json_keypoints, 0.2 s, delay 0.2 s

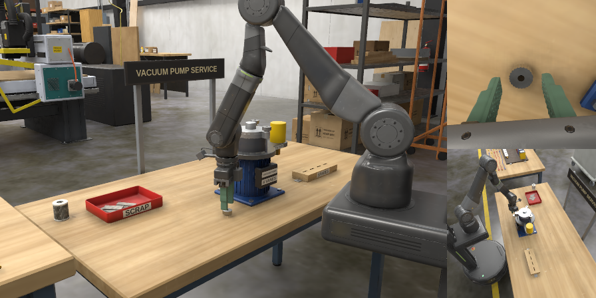R 495 21 40, -1 0 -100, 21 -98 0, 46. Base. Camera -97 1036 514, 50 -83 -25, -86 -51 0
{"arm": {"points": [496.2, 21.5, 159.9, 488.6, 53.4, 39.8, 502.3, -11.1, 39.9]}, "base": [0.0, 0.0, 0.000]}

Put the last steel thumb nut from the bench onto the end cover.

{"arm": {"points": [495.0, 19.9, 140.3, 488.4, 52.6, 20.4, 502.2, -11.9, 20.2]}, "base": [-0.1, -0.2, 0.000]}
